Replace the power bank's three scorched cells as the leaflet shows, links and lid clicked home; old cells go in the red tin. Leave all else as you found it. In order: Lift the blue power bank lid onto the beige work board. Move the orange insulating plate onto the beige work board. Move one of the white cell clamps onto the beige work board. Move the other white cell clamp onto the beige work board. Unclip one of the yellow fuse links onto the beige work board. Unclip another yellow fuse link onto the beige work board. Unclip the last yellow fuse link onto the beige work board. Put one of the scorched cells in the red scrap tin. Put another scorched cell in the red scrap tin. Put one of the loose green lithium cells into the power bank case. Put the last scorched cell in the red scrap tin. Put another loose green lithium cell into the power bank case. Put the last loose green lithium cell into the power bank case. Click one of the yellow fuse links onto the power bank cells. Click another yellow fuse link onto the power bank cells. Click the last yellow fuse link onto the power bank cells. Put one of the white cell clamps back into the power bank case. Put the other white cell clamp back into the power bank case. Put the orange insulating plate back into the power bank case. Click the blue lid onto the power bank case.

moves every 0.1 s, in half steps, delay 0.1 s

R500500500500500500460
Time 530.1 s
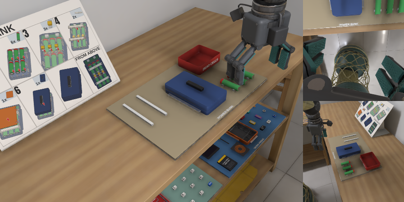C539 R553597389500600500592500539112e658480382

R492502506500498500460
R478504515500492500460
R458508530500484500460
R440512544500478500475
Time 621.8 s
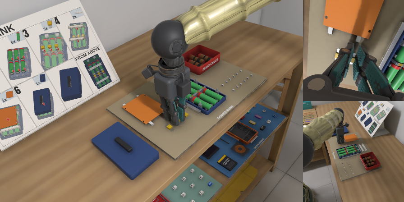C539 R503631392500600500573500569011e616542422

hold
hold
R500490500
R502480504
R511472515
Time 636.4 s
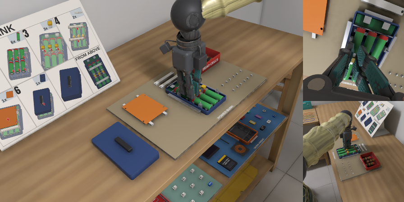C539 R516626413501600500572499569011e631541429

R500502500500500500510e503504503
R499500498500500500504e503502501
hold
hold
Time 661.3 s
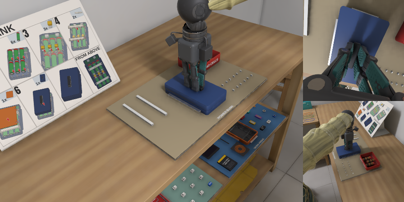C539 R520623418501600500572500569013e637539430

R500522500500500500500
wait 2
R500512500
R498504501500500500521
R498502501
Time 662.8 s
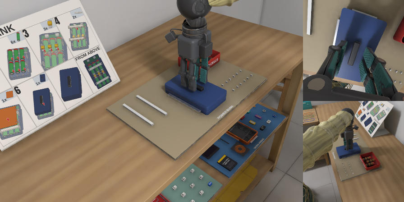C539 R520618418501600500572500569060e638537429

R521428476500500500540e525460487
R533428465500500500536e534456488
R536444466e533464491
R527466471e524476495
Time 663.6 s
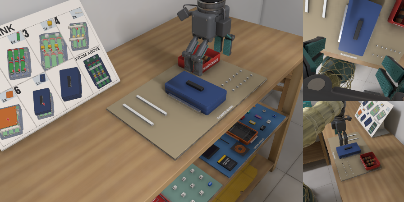C539 R528602410500600500572500569112e646526427

R500500500
hold
hold
hold
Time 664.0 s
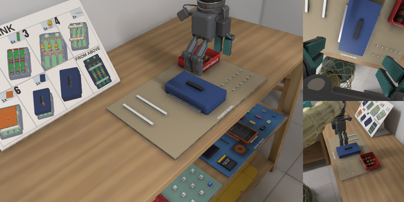C539 R528602410501600500572500569112e646526427

hold
hold
hold
hold
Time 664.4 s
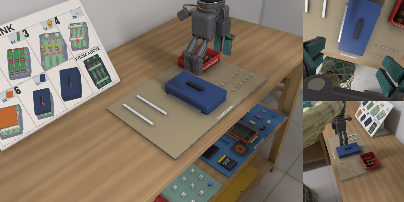C539 R528602410501600500572500569112e646526427

done
